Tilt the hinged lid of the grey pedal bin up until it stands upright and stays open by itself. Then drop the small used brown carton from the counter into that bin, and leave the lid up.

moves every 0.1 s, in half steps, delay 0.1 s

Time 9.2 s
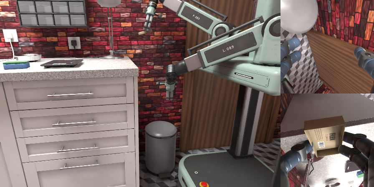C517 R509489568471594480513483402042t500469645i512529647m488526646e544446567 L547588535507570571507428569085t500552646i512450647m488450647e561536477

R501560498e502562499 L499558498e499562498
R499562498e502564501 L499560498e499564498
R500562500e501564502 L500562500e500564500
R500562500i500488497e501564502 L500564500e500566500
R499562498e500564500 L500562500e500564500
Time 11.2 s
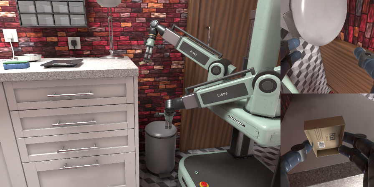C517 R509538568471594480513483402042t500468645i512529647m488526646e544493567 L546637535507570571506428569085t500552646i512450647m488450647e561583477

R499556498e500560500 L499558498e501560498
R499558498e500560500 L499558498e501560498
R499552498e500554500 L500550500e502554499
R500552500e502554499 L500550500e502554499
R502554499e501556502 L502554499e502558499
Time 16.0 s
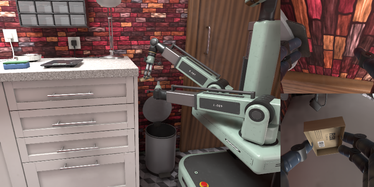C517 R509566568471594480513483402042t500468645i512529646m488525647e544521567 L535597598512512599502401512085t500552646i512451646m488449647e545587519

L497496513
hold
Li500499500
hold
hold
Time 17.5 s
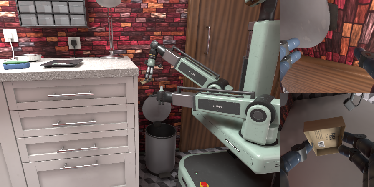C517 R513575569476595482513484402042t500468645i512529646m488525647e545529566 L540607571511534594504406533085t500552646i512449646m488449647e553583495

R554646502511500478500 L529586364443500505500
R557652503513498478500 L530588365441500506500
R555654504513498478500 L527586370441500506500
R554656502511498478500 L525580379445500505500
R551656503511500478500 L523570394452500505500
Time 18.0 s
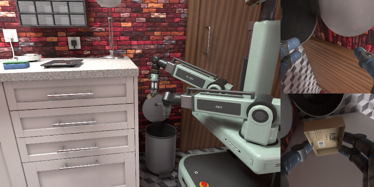C517 R522601569488599488511489401042t500468645i512529646m488525647e548548562 L546622547509563577508422563086t500552646i512449646m488449647e560582484

R548654501511500480500 L519558410460502505500
R542652503510500483500 L515544432470502504500
R536652505510498483500 L510530452478500502500
R534650503508498485500 L505518474
R534644501508500485500 L503508487492500500500
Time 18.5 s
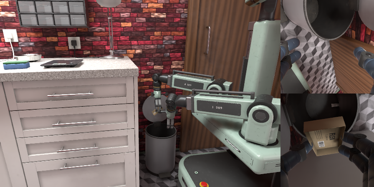C517 R532632570502600494511494401042t500468645i512529646m488525647e551572559 L549634529507581559510441580086t500552646i512449646m488449647e565582478

R531628500508500490500
R528610497506500490500
R520582499
R514558498
R508534500
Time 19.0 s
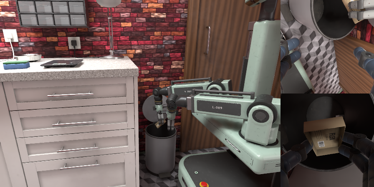C517 R538659571510600498511497401042t500468645i512529646m488525647e552593557 L550636528507583556510444582086t500552646i512449646m488449647e565582478

hold
hold
hold
hold
Rt500508498i500491498m500497499
Rt500503500i500497500m500499500
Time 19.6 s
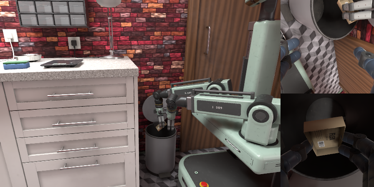C517 R539662571510599499511498401042t500468645i512529646m488525647e552595557 L550636528507583556510444582086t500552646i512449646m488449647e565582478

Rt500499500i500501500m500501500
Rt500497500i500503500m500503500
Rt500495500i500505500m500506500
Rt500483500i500517500m500521500
Rt500483500i500518500m500522500
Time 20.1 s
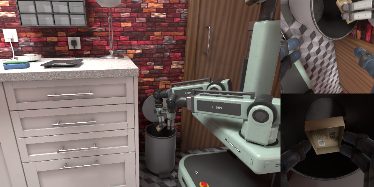C517 R539662571510599499511498401055t500462646i512536647m488532647e552595557 L550636528507583556510444582086t500552646i512449646m488449647e565582478

Rt500488500i500513500m500517500
hold
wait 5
R499496498
R499484496501498498500
R498466494501498496500
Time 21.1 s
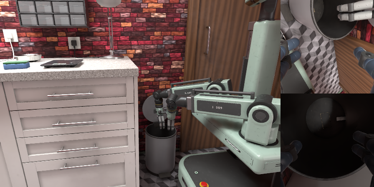C517 R539662571510599499511498401082t500450646i512548647m488549647e552594557 L550636528507583556510444582086t500552646i512449646m488449647e565582478

R497438490502496491500
R496412486503494487500
R497386480504492482500
R498370478504490482500
R499372475504492482500
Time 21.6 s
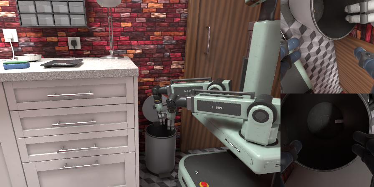C517 R538647568517598501514498401082t500450646i512548647m488549647e548582554 L550636528507583556510444582086t500552646i512449646m488449647e565582478

R501386479504492482500
R502412483503494487500
R501436487501496489500
R500462492
R499480496
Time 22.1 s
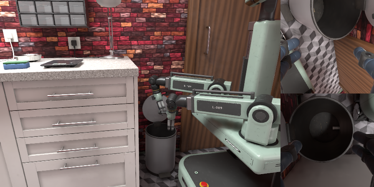C517 R539628565526596504519499402082t500450646i512548647m488549647e544570550 L550636528507583556510444582086t500552646i512449646m488449647e565582478

hold
hold
hold
hold
hold
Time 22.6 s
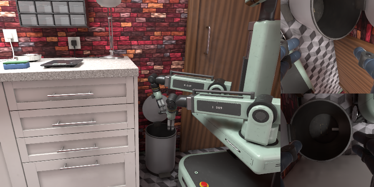C517 R539627565527596504519498402082t500450646i512548647m488549647e544569550 L550636528507583556510444582086t500552646i512449646m488449647e565582478

hold
hold
hold
hold
hold
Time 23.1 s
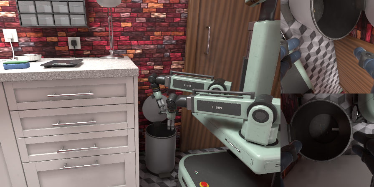C517 R539627565527596504519498402082t500450646i512548647m488549647e544569551 L550636528507583556510444582086t500552646i512449646m488449647e565582478

done
